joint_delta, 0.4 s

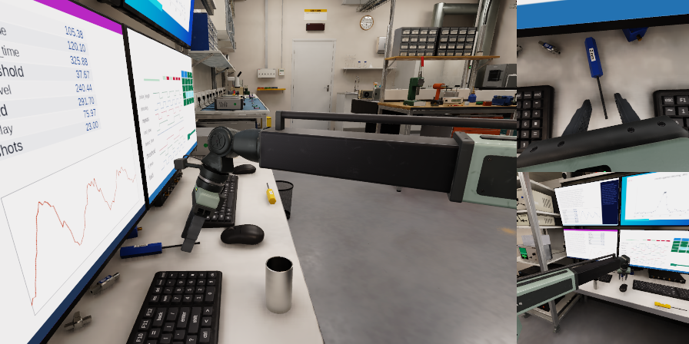R joints 74 310 16 -72 -43, 362 -858 24, 33 -23 -91, -56 -83 1, 49. Torso joints 508. Camera 701 -309 387, -70 -65 -29, -68 74 -1

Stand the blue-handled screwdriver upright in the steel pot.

R495505483488509460
